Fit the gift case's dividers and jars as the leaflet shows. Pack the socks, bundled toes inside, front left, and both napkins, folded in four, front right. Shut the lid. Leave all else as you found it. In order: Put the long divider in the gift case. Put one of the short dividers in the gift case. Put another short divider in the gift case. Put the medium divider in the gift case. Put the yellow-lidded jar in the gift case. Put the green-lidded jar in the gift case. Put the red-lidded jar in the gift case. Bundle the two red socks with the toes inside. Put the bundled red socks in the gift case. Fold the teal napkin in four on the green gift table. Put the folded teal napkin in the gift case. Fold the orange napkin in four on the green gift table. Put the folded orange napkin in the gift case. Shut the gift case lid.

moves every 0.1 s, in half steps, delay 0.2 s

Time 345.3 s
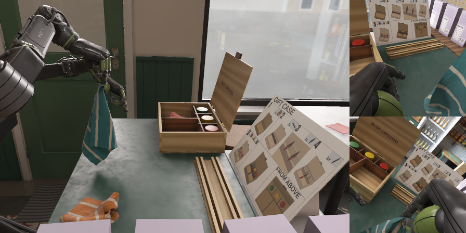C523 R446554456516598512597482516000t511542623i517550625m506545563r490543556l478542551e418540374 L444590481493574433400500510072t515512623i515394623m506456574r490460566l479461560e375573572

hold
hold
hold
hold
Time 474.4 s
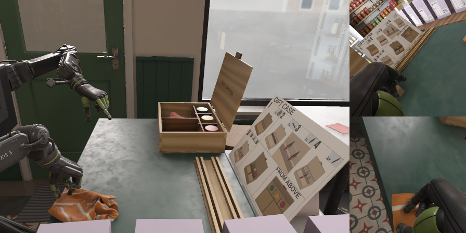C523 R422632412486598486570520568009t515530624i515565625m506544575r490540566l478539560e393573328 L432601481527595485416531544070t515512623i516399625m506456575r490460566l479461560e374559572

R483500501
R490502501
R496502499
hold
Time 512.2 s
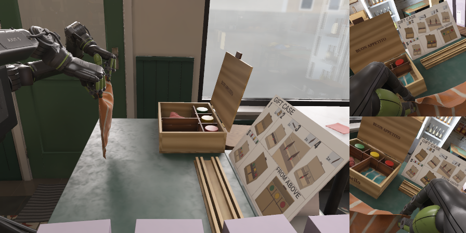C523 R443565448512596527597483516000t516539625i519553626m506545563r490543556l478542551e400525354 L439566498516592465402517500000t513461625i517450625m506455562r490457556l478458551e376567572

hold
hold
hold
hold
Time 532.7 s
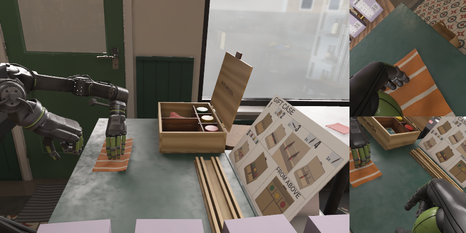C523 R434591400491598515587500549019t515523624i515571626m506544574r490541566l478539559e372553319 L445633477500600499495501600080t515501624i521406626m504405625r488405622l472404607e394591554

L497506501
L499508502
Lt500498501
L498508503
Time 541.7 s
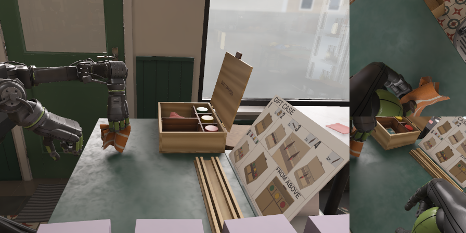C523 R434591400491598515587500549019t515523624i515571626m506544574r490541566l478539559e372553319 L446610482491590543484456588000t516459623i521443625m504444625r488449622l472447609e406570542

L492520495519510503500
L494518491518506502500
L498516489514504500500
L499514487512502500500
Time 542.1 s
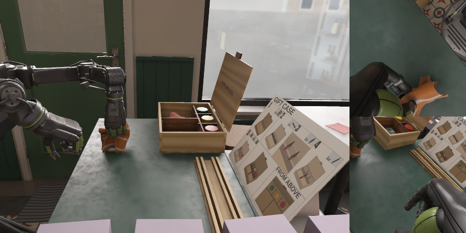C523 R434591400491598515587500549019t515523624i515571626m506544574r490541566l478539559e372553319 L445615481494583556493444582000t516459623i521443625m504445625r488449622l472447609e409570537

L498512482512500500500
L497512479512500500500
L498512477510500499500e513496465
L498512477509500501500e512496467
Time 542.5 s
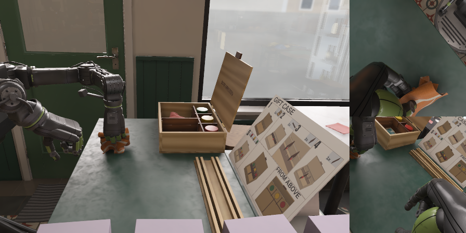C523 R434591400491598515587500549019t515523624i515571626m506544574r490541566l478539559e372553319 L445618478495576565495435576000t516459623i521443625m504445625r488449622l472447609e412570530

L500510478507500500500
L499512480507500500500
L499512480507500500500
L499512480507500500500
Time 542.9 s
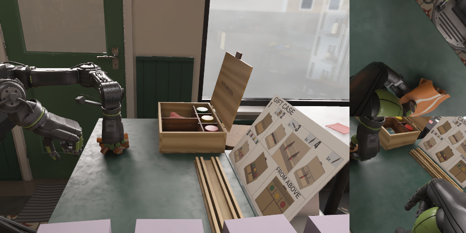C523 R434591400491598515587500549019t515523624i515571626m506544574r490541566l478539559e372553319 L445620473494572570495430572000t516459623i521443625m504445625r488449622l472447609e414570523

L500512481507500500500
L500512481506500502500
L500512481504500501500
L499512480506500499500
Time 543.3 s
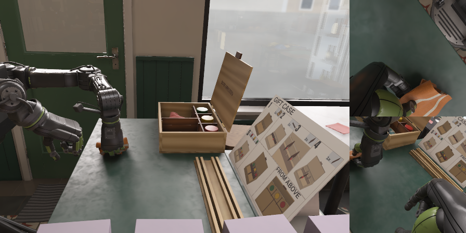C523 R434591400491598515587500549019t515523624i515571626m506544574r490541566l478539559e372553319 L445624468494567574495426567000t516459623i521443625m504445625r488449622l472447609e416571516

L499512480
L499510480503500499500
L500510481504500501500
L501510479
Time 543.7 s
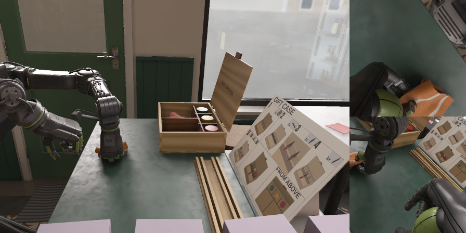C523 R434591400491598515587500549019t515523624i515571626m506544574r490541566l478539559e372553319 L445627464494564577496423564000t516459623i521443625m504445625r488449622l472447609e417573509

L500508481503500499500
L499508483
L498506484
L498504489500500500500
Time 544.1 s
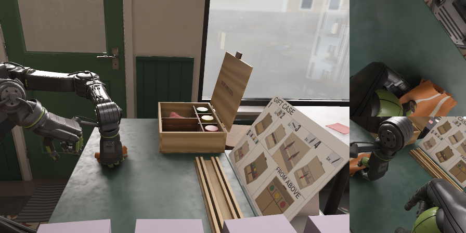C523 R434591400491598515587500549019t515523624i515571626m506544574r490541566l478539559e372553319 L446629459493562578496421562000t516459623i521443625m504445625r488449622l472447609e417574503

L498502492
hold
hold
hold
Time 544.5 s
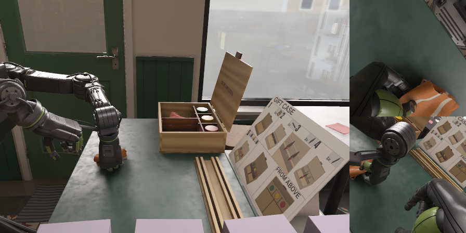C523 R434591400491598515587500549019t515523624i515571626m506544574r490541566l478539559e372553319 L446630456493561579496421561000t516459623i521443625m504445625r488449622l472447609e417575499

hold
L498496503
Lt500495497i500504498m500500499r499496500l499496500
L499494504t500507500i500495499m500493500r499489500l500492500
L498492506502500501500t499515501i500489500m500488500r500484500l500486500
Lt499516502i500489501m500489501r501490499
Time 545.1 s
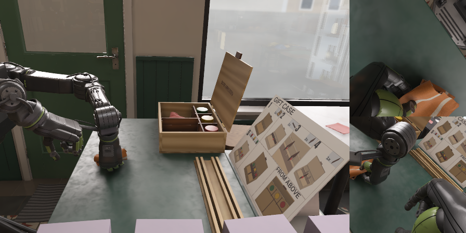C523 R434591400491598515587500549019t515523624i515571626m506544574r490541566l478539559e372553319 L446630456493561579496421561000t516459623i521443625m504444625r488448622l472446609e417575500

L497494505t499510502r500493500l501492500
L497494505l500495500
L497494505
L498496503r500499500
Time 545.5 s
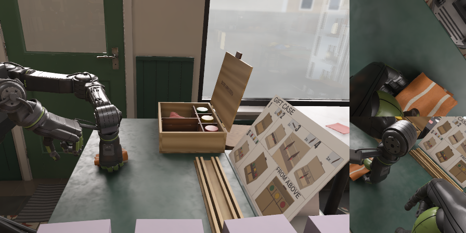C523 R434591400491598515587500549019t515523624i515571626m506544574r490541566l478539559e372553319 L446629457493561579496421561027t515474624i521432625m504433625r488434621l472432609e417574500

hold
hold
L499498497
L500498493
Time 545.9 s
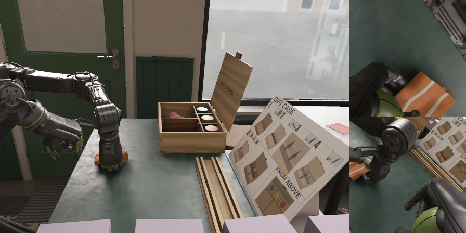C523 R434591400491598515587500549019t515523624i515571626m506544574r490541566l478539559e372553319 L446629457493561579496421561029t515475625i521432625m504431625r487431622l472429609e417574500

L498498484
L499498480
L500496474
L500496471498500499500
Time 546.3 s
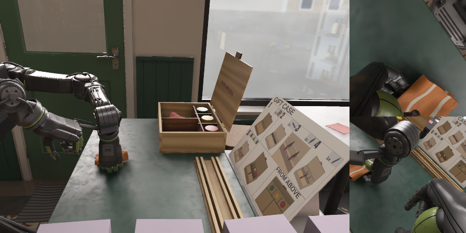C523 R434591400491598515587500549019t515523624i515571626m506544574r490541566l478539559e372553319 L446629455493561579496421561029t515475625i521432625m504431625r487431622l472429609e417574498

L500494471497500498500
L500492471497500498500
L500488474494502498500e497488479
L500486478489502498500
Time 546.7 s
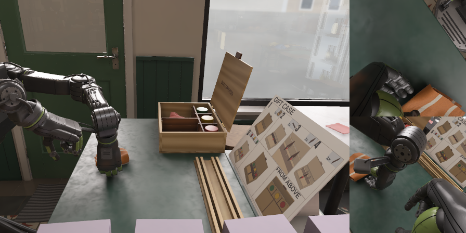C523 R434591400491598515587500549019t515523624i515571626m506544574r490541566l478539559e372553319 L447628448493562578495421562029t515475625i521432625m504431625r487431622l472429609e417574492

L501480484485500497500
L500474488482500498500
L498470492479500499500
L499470494479500499500
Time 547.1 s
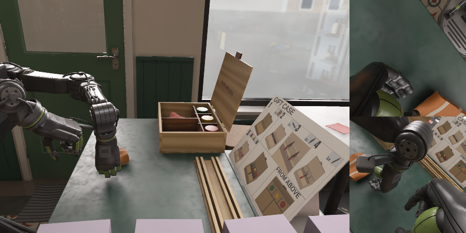C523 R434591400491598515587500549019t515523624i515571626m506544574r490541566l478539559e372553319 L447625443495568573495427568029t515475625i521432625m504431625r487431622l472429609e416572490

L499474497484500499500
Re500502500 L498482499489500498500e500486514
Le500488507
hold
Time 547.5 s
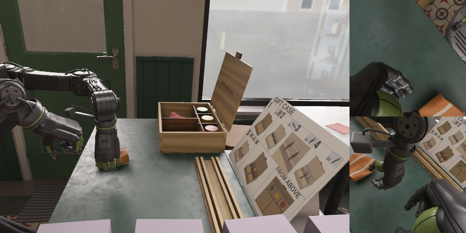C523 R434591400491598515587500549019t515523624i515571626m506544574r490541566l478539559e372553319 L447620441495578563494437577029t515475625i521432625m504431625r487431622l472429609e417570496

L498500503499498502500
L498498503
Lt500505500i500495500m500495500r500495500l500495500
L497494508496500499500t500515500i500484500m500484500r500484500l501486500
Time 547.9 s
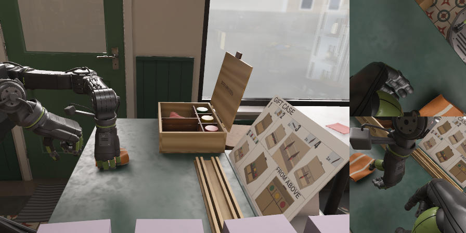C523 R434591400491598515587500549019t515523624i515571626m506544574r490541566l478539559e372553319 L447620441495579562494438578029t515475625i521432625m504431625r487431622l472429609e417569497

L497490515491500499500l501488500
L497484527485498497500
L499478535478498497500l500496499
L499476542473498497500
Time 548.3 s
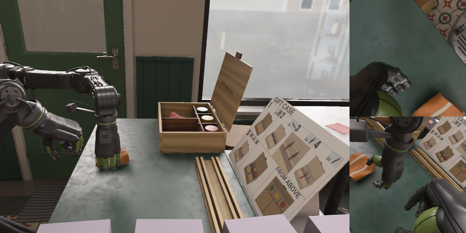C523 R434591400491598515587500549019t515523624i515571626m506544574r490541566l478539559e372553319 L447618443495581558493442581056t514488625i521417625m504417626r487417622l473416610e417569500

L498478544472496499500
L497480546471496498500
L497484546471496498500e478516581
L498488547472496496500
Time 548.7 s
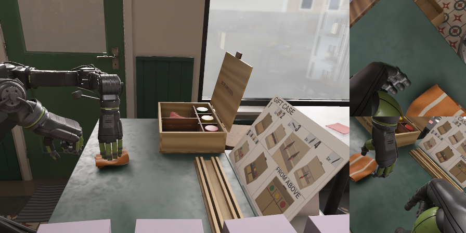C523 R434591400491598515587500549019t515523624i515571626m506544574r490541566l478539559e372553319 L447614451496591540490460591060t514490625i521416625m504415625r487416622l473413609e416571517

L500494548472496496500
L500498548472496496500
L501502550472496496500
L499504552471496498500
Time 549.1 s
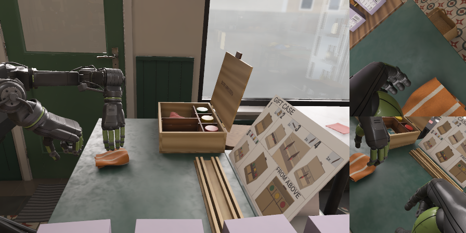C523 R434591400491598515587500549019t515523624i515571626m506544574r490541566l478539559e372553319 L447613460498598519486481597060t514490625i521416625m504415625r487416622l473413609e410576535

L501504550470496495500
L500506548470496495500
L499508545472496496500
L500510540472496496500
